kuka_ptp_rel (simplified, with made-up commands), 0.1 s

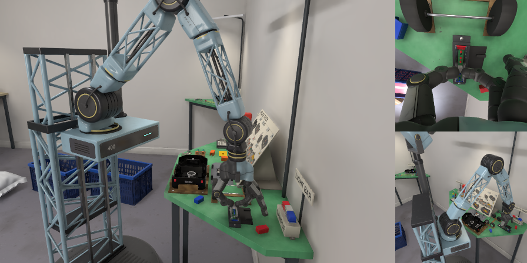R joints -9 38 -1 119 2 22 -19, 618 80 38, 2 0 -100, 90 44 2, 3, tips 0 -16 158, 30 100 173, 0 10 160, -30 100 173. Torso joints 492. Camera 914 -709 545, -48 83 -28, 86 50 2

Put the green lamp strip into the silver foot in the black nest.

PTP_REL {A1 -0.03, A2 0.21, A3 -0.05, A4 -0.12, A5 0.01, A6 -0.09, A7 -0.02}
GRIP(0.0)
